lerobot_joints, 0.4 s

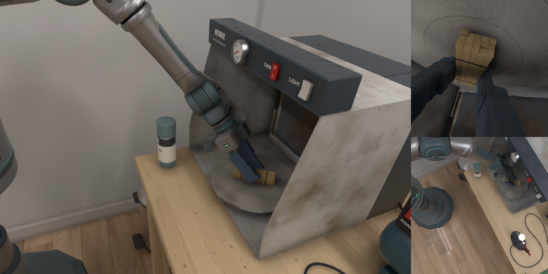R joints -31 73 68 -87 17 106, 767 357 51, 65 5 -76, -10 100 -1, 34. Torso joints 306. Camera 854 -285 554, -30 79 -54, 92 38 4
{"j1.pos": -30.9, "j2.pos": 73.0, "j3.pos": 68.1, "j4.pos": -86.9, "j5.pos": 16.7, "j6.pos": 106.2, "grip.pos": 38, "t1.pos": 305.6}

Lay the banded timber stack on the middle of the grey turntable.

{"j1.pos": -30.8, "j2.pos": 73.0, "j3.pos": 68.3, "j4.pos": -87.5, "j5.pos": 16.7, "j6.pos": 106.9, "grip.pos": 27, "t1.pos": 305.7}
